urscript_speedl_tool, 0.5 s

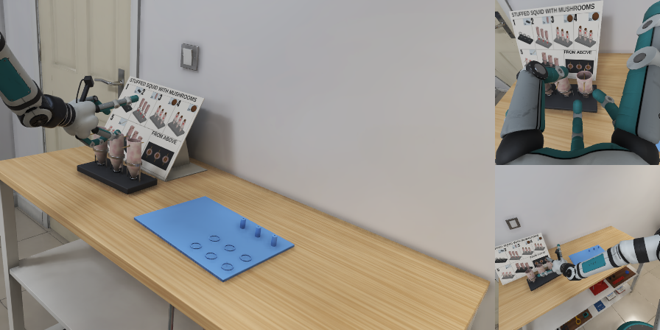R -355 339 1164, 42 33 85, 31 83 -47, 57, tips 0 -37 147, 112 -37 129, 21 29 147, -21 29 147, -113 -36 129. Base. Camera 1372, 4 34 94, 99 -11 0

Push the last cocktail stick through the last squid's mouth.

speedl(in_tool([0.017, -0.040, -0.029, -0.02, -0.22, 0.06]), a=5)
rq_move(158)
set_thumb([0.000, 0.000, 0.000])
set_index([0.000, 0.000, 0.000])
set_middle([0.000, 0.000, 0.000])
set_ring([0.000, 0.000, 0.000])
set_little([0.000, 0.000, 0.000])
set_base([0.000, 0.000, 0.000])
